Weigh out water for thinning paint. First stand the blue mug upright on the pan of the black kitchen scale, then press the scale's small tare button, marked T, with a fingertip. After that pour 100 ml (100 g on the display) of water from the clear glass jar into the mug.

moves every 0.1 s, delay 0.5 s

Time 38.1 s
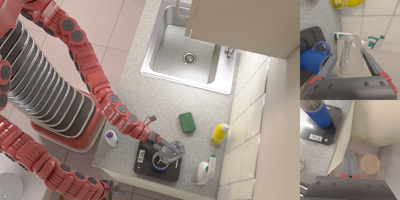C569 R472814261550587498496500400000e397738289 L527798300581536455540408497075e442772373

L496498501494500509500
L497498501494500508500
L498498501495500507500
L498498501496500506500
hold
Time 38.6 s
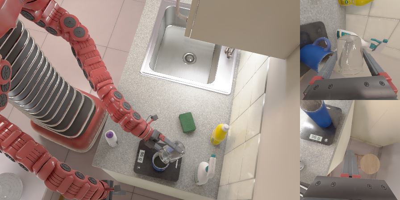C569 R472814261550587498496500400000e397738289 L527798300576544452552415504075e446767375

hold
hold
hold
hold
hold
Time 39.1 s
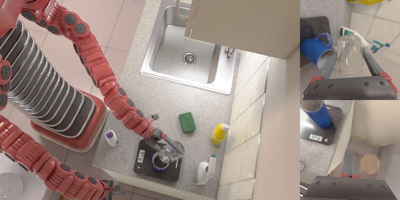C569 R472814261550587498496500400000e397738288 L527798300571548449560421510075e449763377

hold
hold
L499498502
hold
hold
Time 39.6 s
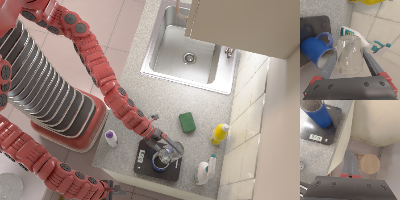C569 R472814261550587498496500400000e397738289 L526798300571548449561421510075e450763377

L500496502498501502500
L501494503497500505500
L503491507494499509500
L507489512491498511500
L513490522488495513500
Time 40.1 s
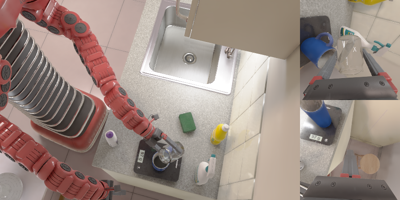C569 R472814261550587498496500400000e397738289 L526798300571548449561421510075e450763377

L518496533487492513500e519497526
L522503544486488512500e513513530
L526508551486485510500
L529511556486483509500
L529513558487482508500
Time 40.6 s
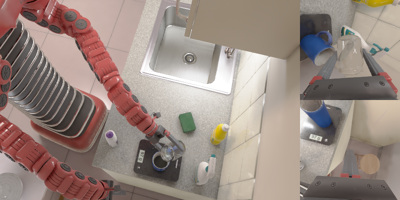C569 R472814261550587498496500400000e397738289 L529796303566552446570431519075e455757382

L530513559487482507500
L529514558487482507500
L529514558488482507500
L530513559488482507500
L529513559488482507500
